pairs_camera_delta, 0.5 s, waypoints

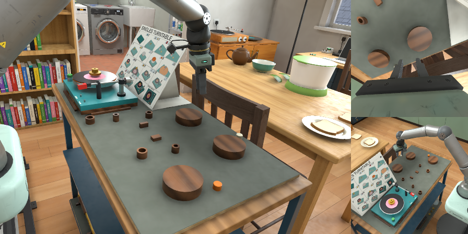R 87 -97 870, 10 88 47, -17 -45 88, 35. Base. Camera 1249, 8 -89 -44

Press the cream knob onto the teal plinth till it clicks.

position x=+124 y=+120 z=-12 rotation rx=-0.1 ry=+8.8 rz=-0.8 grip=+3 | base forward=+0 left=+0 turn_left=+0.0
